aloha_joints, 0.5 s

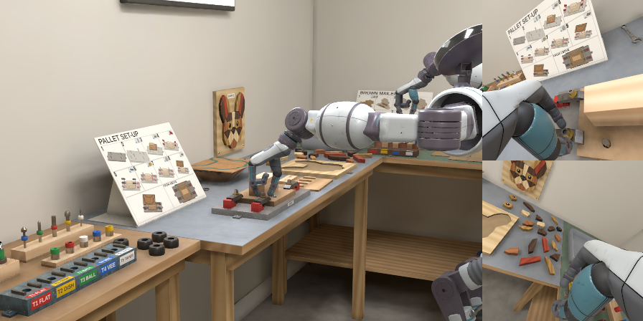R joints -28 98 89 135 81 -83 53, 569 -332 224, -1 0 -100, 100 -1 -1, 14, tips 22 34 153, 23 82 155, 8 55 93. L joints 113 112 -79 113 65 -62 52, 498 762 74, 0 1 -100, -73 -69 -1, 8, tips 21 -38 153, 24 -79 155, 9 -54 92. Torso joints 288. Base. Camera -806 2355 555, 65 -74 -18, -75 -66 -1
[1.981, 1.953, -1.384, 1.965, 1.137, -1.088, 0.913, 0.07, 0.021, -0.038, 0.153, 0.024, -0.079, 0.155, 0.009, -0.054, 0.092, -0.487, 1.702, 1.561, 2.354, 1.419, -1.456, 0.929, 0.11, 0.022, 0.034, 0.153, 0.023, 0.082, 0.155, 0.008, 0.055, 0.093, 0.288, 0.000, 0.000, 0.000]

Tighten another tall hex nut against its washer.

[1.981, 1.953, -1.384, 1.965, 1.138, -1.088, 0.912, 0.00, 0.021, -0.044, 0.153, 0.025, -0.071, 0.155, 0.009, -0.054, 0.092, -0.487, 1.702, 1.561, 2.354, 1.418, -1.456, 0.928, 0.12, 0.022, 0.034, 0.153, 0.023, 0.082, 0.154, 0.008, 0.055, 0.092, 0.288, 0.000, 0.000, 0.000]
